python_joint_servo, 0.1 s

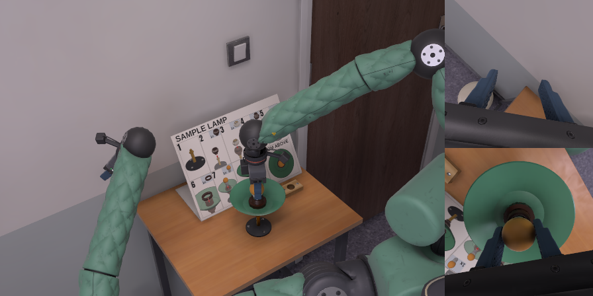R joints 145 -13 -120 99 -30 55 170, 515 335 166, 1 0 -100, -100 5 -1, 43. L joints -36 81 68 119 -123 100 -112, 561 754 285, 49 51 -71, 81 -56 15, 63. Torso joints 472. Camera -622 494 1220, 79 -5 -61, -11 -99 -7
right.servo_j([2.523, -0.233, -2.088, 1.721, -0.532, 0.963, 2.959])
right.gripper.move(0.043)
left.servo_j([-0.620, 1.419, 1.184, 2.074, -2.148, 1.740, -1.962])
left.gripper.move(0.063)
torso.move(0.472)

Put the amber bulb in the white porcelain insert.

right.servo_j([2.522, -0.234, -2.089, 1.720, -0.532, 0.963, 2.958])
right.gripper.move(0.053)
